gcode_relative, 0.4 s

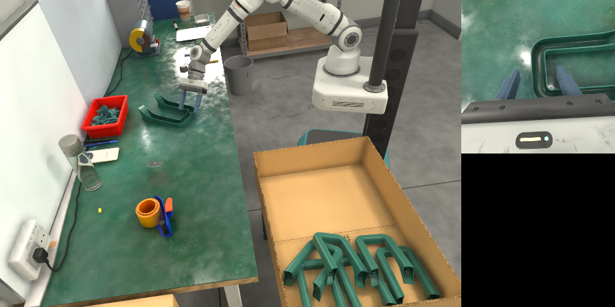R 652 424 363, 13 66 -74, 98 -19 1, 62. Camera 91 1468 1143, 27 -69 -67, -96 -27 -11

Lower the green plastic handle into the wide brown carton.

G91 G1 X2.6 Y15.2 Z-20.6 A-0.1 B0.1 C-0.4 S25.3
